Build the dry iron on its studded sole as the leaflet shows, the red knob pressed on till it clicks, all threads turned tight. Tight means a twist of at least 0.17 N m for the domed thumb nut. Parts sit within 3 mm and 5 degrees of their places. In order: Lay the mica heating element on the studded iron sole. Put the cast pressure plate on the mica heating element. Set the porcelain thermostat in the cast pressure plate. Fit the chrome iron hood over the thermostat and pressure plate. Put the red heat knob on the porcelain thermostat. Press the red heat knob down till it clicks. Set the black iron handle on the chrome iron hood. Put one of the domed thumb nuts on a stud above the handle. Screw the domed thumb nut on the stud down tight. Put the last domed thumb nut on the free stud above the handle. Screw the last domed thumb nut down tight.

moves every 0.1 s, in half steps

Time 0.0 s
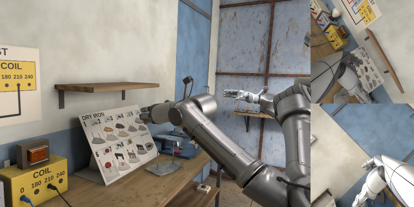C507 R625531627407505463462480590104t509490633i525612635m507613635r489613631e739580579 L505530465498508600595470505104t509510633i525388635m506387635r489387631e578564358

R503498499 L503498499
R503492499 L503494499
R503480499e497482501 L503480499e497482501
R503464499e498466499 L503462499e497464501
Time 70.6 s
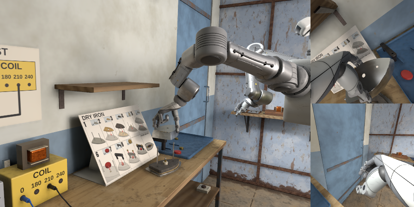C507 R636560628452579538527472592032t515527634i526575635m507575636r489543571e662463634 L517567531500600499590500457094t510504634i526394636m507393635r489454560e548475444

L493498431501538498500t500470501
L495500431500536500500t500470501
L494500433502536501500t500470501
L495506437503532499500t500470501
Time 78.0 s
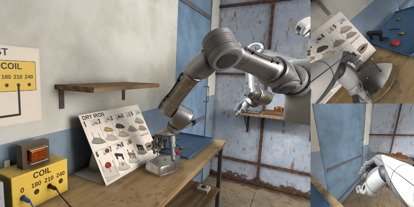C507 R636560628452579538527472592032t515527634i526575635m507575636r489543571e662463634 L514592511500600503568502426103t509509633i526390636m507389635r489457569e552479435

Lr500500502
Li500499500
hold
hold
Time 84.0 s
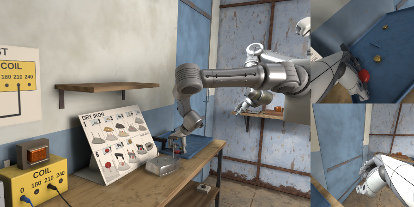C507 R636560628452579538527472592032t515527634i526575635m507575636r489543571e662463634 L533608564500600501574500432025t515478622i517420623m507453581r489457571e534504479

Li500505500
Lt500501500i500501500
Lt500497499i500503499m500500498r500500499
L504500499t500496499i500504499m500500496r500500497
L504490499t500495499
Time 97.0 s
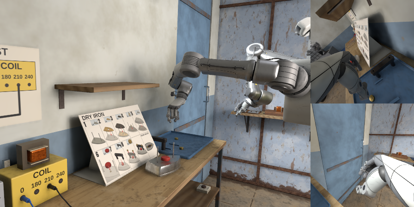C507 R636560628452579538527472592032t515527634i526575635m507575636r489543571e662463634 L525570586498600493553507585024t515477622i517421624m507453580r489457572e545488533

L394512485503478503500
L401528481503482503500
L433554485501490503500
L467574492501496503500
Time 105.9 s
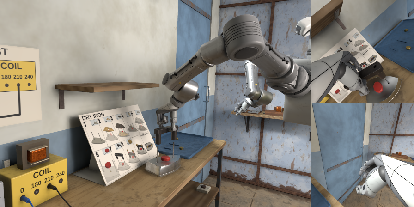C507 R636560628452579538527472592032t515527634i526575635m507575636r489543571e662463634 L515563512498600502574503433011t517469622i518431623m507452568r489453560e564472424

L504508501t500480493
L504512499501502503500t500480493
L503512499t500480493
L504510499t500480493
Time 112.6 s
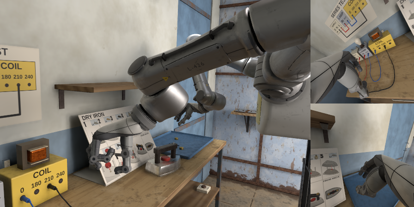C507 R533560550440579513484472595032t515527634i526575635m507575636r489543571e553463567 L473557386484599495598516488019t516474622i517425623m506453580r489457571e564473332

Rt499492501i499510502m499491494
Rt497480502i496523502m498477477
Rt495470500i495531500m499476461
Rt496472498i494526497m502485459
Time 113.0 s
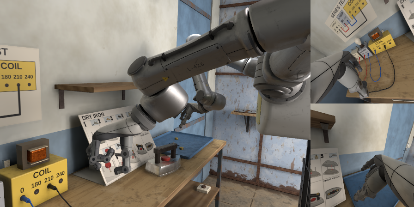C507 R533560550440579513484472595059t510501636i522604637m506549603r489543571e553463567 L473557386484599495598516488019t516474622i517425623m506453580r489457571e564473332

Ri494514497m501495473
Rt499493498m500498488
Rm500499493
hold
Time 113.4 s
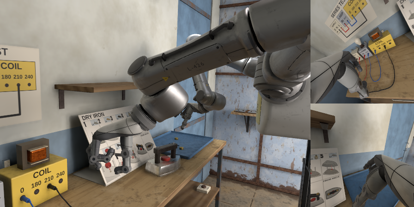C507 R533560550440579513484472595073t509490633i517612634m506547582r489543571e553463567 L473557386484599495598516488019t516474622i517425623m506453580r489457571e564473332

hold
hold
R505506506497502497500t501505500i500493501
R505514512494506494500t501508501i499489501
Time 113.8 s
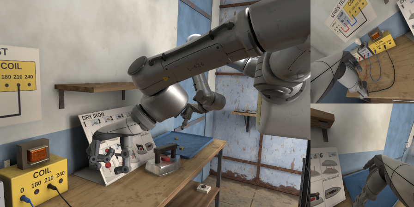C507 R533561551441580513485474595067t509493633i517607635m506547580r489543571e554463568 L473557386484599495598516488019t516474622i517425623m506453580r489457571e564473332

R507524523489512488500t502510501i500488501
R509534532486516483500t502510500i500489500
R511542539483518480500t502511499i500490496
R510544541483520480500t502510496i500490493
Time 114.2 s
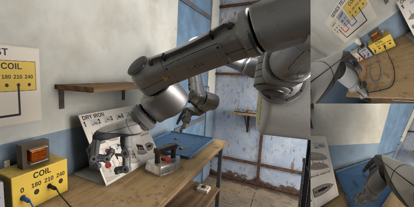C507 R535569558453588511494485599046t511507633i516591633m506547580r489543571e558465577 L473557386484599495598516488019t516474622i517425623m506453580r489457571e564473332

R512544542484522478500t502509493i500490490
R512544542484522478500t502509490i500490492
R512546542484522476500t502509492i500490495
R510546541486522477500t502510495i500496498
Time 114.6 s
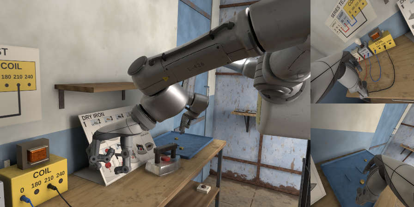C507 R537579566470595507509496600027t514519623i517578624m506547580r489543571e564469587 L473557386484599495598516488019t516474622i517425623m506453580r489457571e564473332

R510546543488524477500i500497500
R510546543488524477500t499505502i501491497m500500499r500500499
R510548541488524477500t499493502i500499500m500501500r501500500
R511548539491522476500t500496500
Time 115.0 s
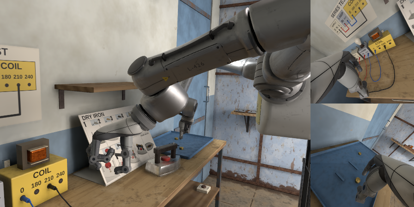C507 R540590574487599503526501597024t515521624i517574623m506547580r489543571e568476594 L473557386484599495598516488019t516474622i517425623m506453580r489457571e564473332

R511546539492522479500t500499498r500500501
R510544535493520481500t501503498e499538508
R507538525496514486500t501504499
R504530514t501515497i502486495m500500498r500500498
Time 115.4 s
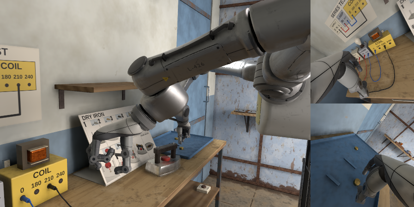C507 R541599581500600500538500593022t515523622i517576623m506547580r489543571e569483596 L473557386484599495598516488019t516474622i517425623m506453580r489457571e564473332

R503516505501502498500t500501500i500499500m500499500r500501500
Rt500499501i500503501r500500501
Rm500500501r500500501
hold
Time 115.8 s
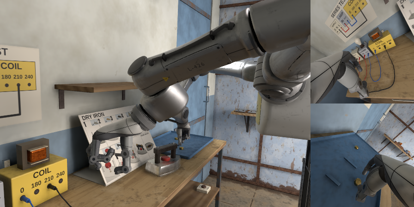C507 R541600581500600500538500592021t515525622i518577623m506547580r489543571e568485596 L473557386484599495598516488019t516474622i517425623m506453580r489457571e564473332

Rt500499500
hold
R504502501 L502498501
R504510501
R504520501
R502526501
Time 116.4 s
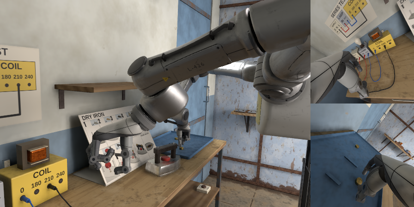C507 R542603581500600500538500592021t515525622i518577623m506547580r489543571e568487596 L473557386484599495598516488019t516474622i517425623m506453580r489457571e564473332

R502528501
R502522501
R502514501
R504506501
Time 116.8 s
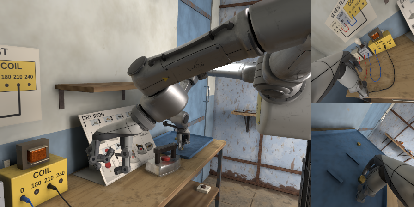C507 R541608581500600500538500592021t515525622i518577623m506547580r489543571e566491595 L473557386484599495598516488019t516474622i517425623m506453580r489457571e564473332

R504502501
Ri499500500
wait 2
Rt500504500i500497500
Rt501505500i501496500
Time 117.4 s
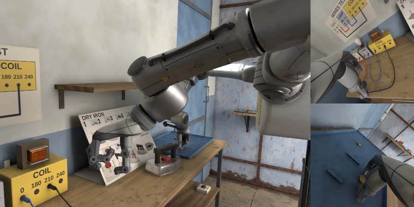C507 R542608581500600500538500592018t516526622i517575623m506547580r489543571e566491595 L473557386484599495598516488019t516474622i517425623m506453580r489457571e564473332

Rt501505500i501496500
Rt501505500i501496501
Rt501505500i500496501
Rt501505500i500496500
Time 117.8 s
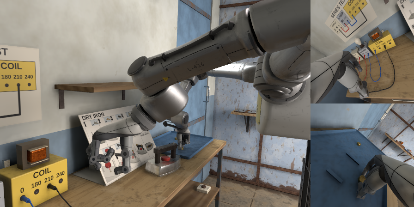C507 R542608581500600500538500592010t517532622i518571624m506547580r489543571e566491595 L473557386484599495598516488019t516474622i517425623m506453580r489457571e564473332

Rt500501500i500498500
Rt500503499i500497499r500500499
Rt500506498i501493497m500500497r500500497
Rt500509497i501491496r500500497
R502494501t500508498m500500496r500500497
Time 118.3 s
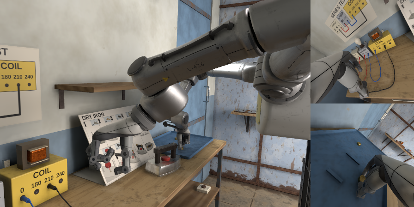C507 R542608581500600500538500592009t517533622i518569623m507547577r489543569e566491595 L473557386484599495598516488019t516474622i517425623m506453580r489457571e564473332

R502480501t500509498m500500497r500500497
R501460498t500508498i501492498m500500497r500500497
R499438496500498500500t500508498m500500497r500500497
R492424479500490500500t500508497m500500497r500501497
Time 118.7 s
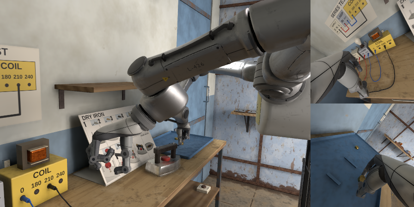C507 R541600580500600500538500593008t517534622i518569623m507547574r489544565e568485596 L473557386484599495598516488019t516474622i517425623m506453580r489457571e564473332

R481422454500480500500t500508498m500500497r500501497
R471428432500472500500t500508498m500500497r500501497
R466436422500468500500t500508498m500500497e468454450
R463446417500466500500t500508498m500501497r500501498e465458445
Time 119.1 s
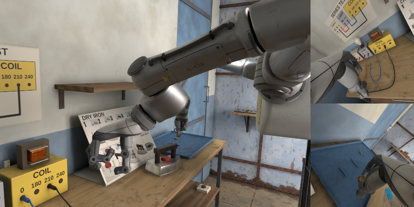C507 R534584565500600500517500599008t517534622i518569624m507547569r489545561e565474590 L473557385484599495598516488019t516474622i517425623m506453580r489457571e564473332

R461450416500464500500t500508498e467468445
R463456417498464499500t500508497m500501499r500502499e471474447
R465462418498464499500t500508497e471474445
R465470418500464500500t500508497
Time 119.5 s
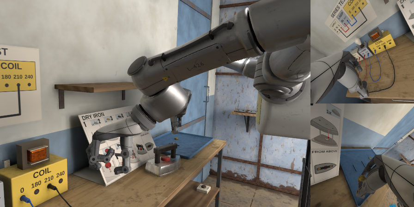C507 R526575547501600500490500600009t517534622i518569624m507548568r489547560e558467578 L473557386484599495598516488019t516474622i517425623m506453580r489457571e564473332

R463472417499464502500t500508498
R461478416499466502500t500508498
R463482417498466499500t500508498
R463488417498464499500t500508498
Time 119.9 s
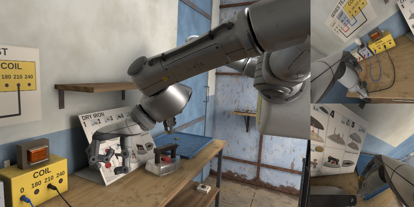C507 R518571529501600500465500594009t517534622i518569624m507548568r489547560e552465566 L473557385484599495598516488019t516474622i517425623m506453580r489457571e564473332

R463490417499464502500t500508498
R465494418499464502500t500508498
R465496418497466501500t500508498
R466504422497468501500t500508497e481508446
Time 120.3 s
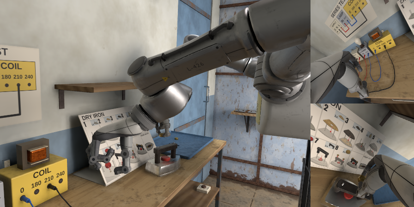C507 R509570512501600500443500582009t517534622i518569624m507548568r489547560e548465554 L473557385484599495598516488019t516474622i517425623m506453580r489457571e564473332

R469514432499470502500t500508497
R480522452499478502500t500508498
R492528479t500508498
R501524498t500508498
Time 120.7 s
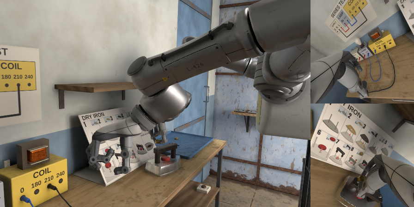C507 R505576503501600501433500574009t517534622i518569624m507548568r489547560e545469546 L473557385484599495598516488019t516474622i517425623m506453580r489457571e564473332

R503512503t500508498
Rt499508498
Rt499508498
Rt499508497
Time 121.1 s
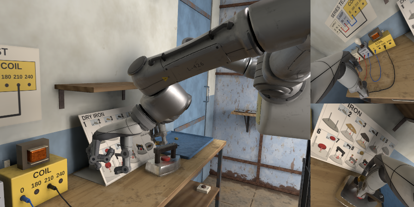C507 R505577503500600500433500574009t517534622i518569624m507548568r489547560e544470546 L473557386484599495598516488019t516474622i517425623m506453580r489457571e564473332

Rt499508497
Rt499508497
R503502503t499508498
R504508501t499508498i502491496
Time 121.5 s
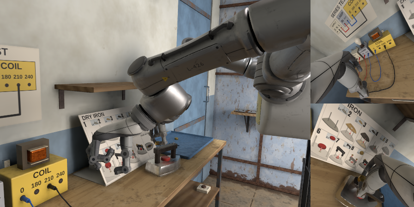C507 R506577503500600500433500574009t517534622i518569624m507548568r489547560e544470546 L473557386484599495598516488019t516474622i517425623m506453580r489457571e564473332

R504510499t499508498
R502510501t499508498
R502510501t499508498i501492497
R504508501t499508497
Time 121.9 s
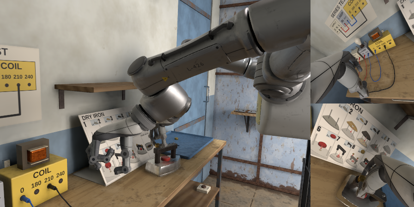C507 R505580503500600500433500574009t517534622i518569623m507548568r489547560e544472545 L473557385484599495598516488019t516474622i517425623m506453580r489457571e564473332

R504506501t499508497
Rt499508498
Rt499508498
R504502501t499508498
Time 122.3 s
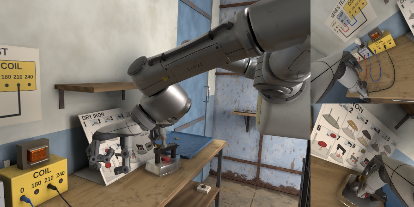C507 R505581503500600500433500574008t517534622i518569623m507548568r489547560e543473545 L473557386484599495598516488019t516474622i517425623m506453580r489457571e564473332

Rt499507498
Rt499507498
Rt499507498
R504496501500514500500t499507498
R504494501500540500500t499507498
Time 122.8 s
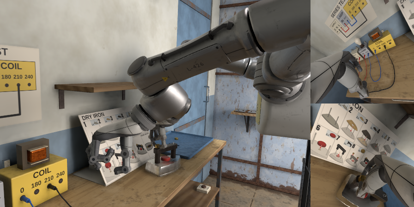C507 R505581503500600500436500576008t517534622i518569623m507548568r489547560e543473545 L473557386484599495598516488019t516474622i517425623m506453580r489457571e564473332

R502494501500570500500t499507497
R503494499500592500500t499508497
R504494499499604502500t499508497
R504496499499608502500t499508498
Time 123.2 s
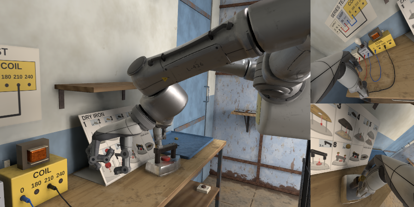C507 R505580503500600500492500600008t517534622i518569624m507548568r489547560e541482540 L473557385484599495598516488019t516474622i517425623m506453580r489457571e564473332

R504496501500596500500t498508498
R504494501500572500500t498508498
R504494501500542500500t498508497
R504496501500518500500t499508497
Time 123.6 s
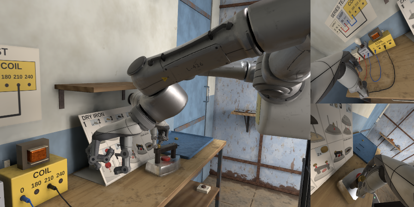C507 R505580503500600500543500590009t517534623i518569623m507548568r489547560e540491538 L473557386484599495598516488019t516474622i517425623m506453580r489457571e564473332

Rt499508497
Rt499508497
Rt498508497
R504498501500500500500t498508497
Rt498508497
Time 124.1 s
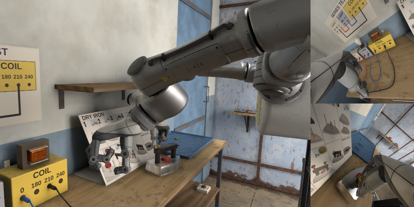C507 R505581503500600500547500588008t517534622i518569623m507548568r489547560e540491538 L473557386484599495598516488019t516474622i517425623m506453580r489457571e564473332

Rt498508497
Rt498508497
R504498501t498508497
Rt498508497
Rt498508497
Rt498508497
Rt498508497
Rt498508498
Rt498508498
Rt498508498
R504498501500498500500t499506498i501494498
R504496499499488502500t499502499i500498499
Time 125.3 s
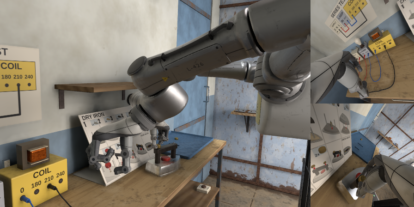C507 R505581503501600500547499588008t517534622i518568623m507548568r489547560e540491538 L473557386484599495598516488019t516474622i517425623m506453580r489457571e564473332

R503492499499476502500t500499500i500501500
R503488499500460500500
R503486499500442500500t500499500
R504490499500422500500t500499500i500500499
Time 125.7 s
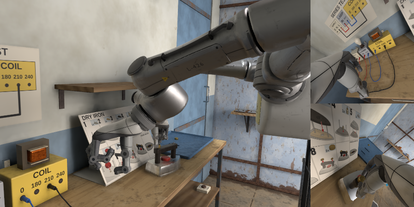C507 R505579503500600500520500598011t517532622i518571624m507548568r489547560e540486538 L473557386484599495598516488019t516474622i517425623m506453580r489457571e564473332

R504494499500406500500t500497500i500501499
R504498501500398500500t500497500i500503500
R503498503499398502500i500503500
R503496503499398502500t500498500i500501500m500500501r500499501
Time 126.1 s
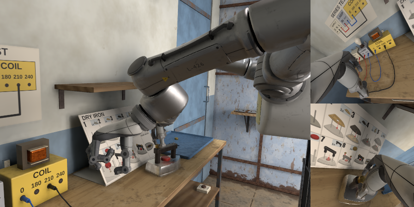C507 R505579503500600500450500587015t516530622i518574623m507548568r489547560e542475543 L473557385484599495598516488019t516474622i517425623m506453580r489457571e564473332

R503496503500398500500t500498500m500499506r500498505
R503498503500398500500m500498508r500497507
R501498503498398499500m500499508r500497507e527468561
R501498503498398499500i499500501m500500506r500499506
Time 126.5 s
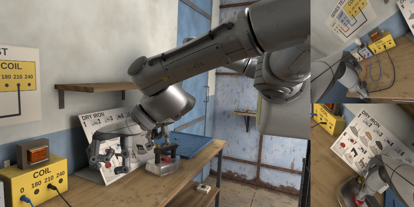C507 R505579503500600501404500529016t516528622i518574623m507546576r489544567e547467555 L473557386484599495598516488019t516474622i517425623m506453580r489457571e564473332

R503498503498398499500
R501498503497398501500m500500502e525468535
R499498504497400501500r500500501
R497500501498420499500m500500501
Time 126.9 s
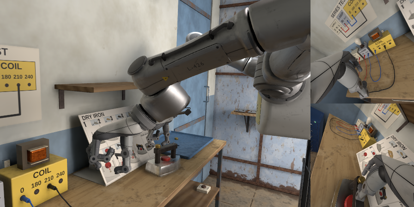C507 R506579503500600501411500455016t516528622i517574624m507547579r489544571e552460561 L473557386484599495598516488019t516474622i517425623m506453580r489457571e564473332

R497502501498442499500
R499502502498468499500
hold
hold
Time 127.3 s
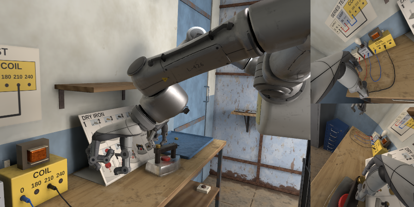C507 R505580503500600501426500432016t516528622i517574624m507547580r489543571e552456556 L473558385484599495598516488019t516474622i517425623m506453580r489457571e564473332

hold
Rt500501500i500498500
R501498498500504500500t501505500i501494500
R502498501500508500500
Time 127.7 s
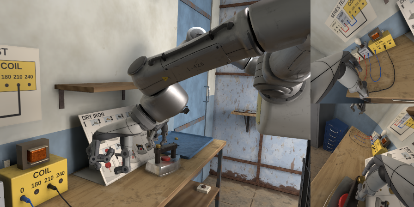C507 R505580503500600500425500433014t516529622i518572624m507547580r489543571e552456556 L473557386484599495598516488019t516474622i517425623m506453580r489457571e564473332

R503498503500514500500t501505500i501494500
R505500504500534500500t500499500i501494500
R504500501500556500500t500502499i500497498
R506500502500580500500t501506498i501494497m500500498r500500498e494556540
